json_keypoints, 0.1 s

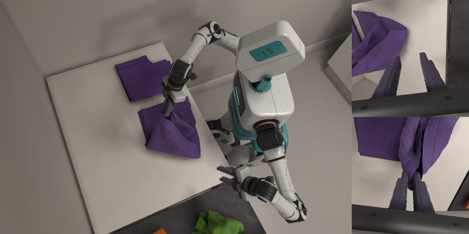R 496 92 1051, 20 19 -96, -31 94 12, 11. L 274 367 989, 39 -50 -77, -25 75 -61, 39. Base. Camera 571 728 2243, -9 -45 -89, -100 8 6
{"right": {"points": [472.1, 69.5, 1166.4, 500.4, 77.6, 1049.1, 490.7, 106.7, 1052.8]}, "left": {"points": [227.1, 427.7, 1082.1, 266.1, 389.3, 971.3, 280.9, 345.0, 1007.7]}, "base": [0.0, 0.0, 0.000]}

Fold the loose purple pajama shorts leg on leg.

{"right": {"points": [470.6, 76.2, 1166.4, 497.9, 86.9, 1049.3, 489.5, 111.0, 1052.4]}, "left": {"points": [220.8, 430.7, 1081.9, 260.3, 392.5, 971.1, 275.4, 348.3, 1007.6]}, "base": [0.0, 0.0, -0.009]}
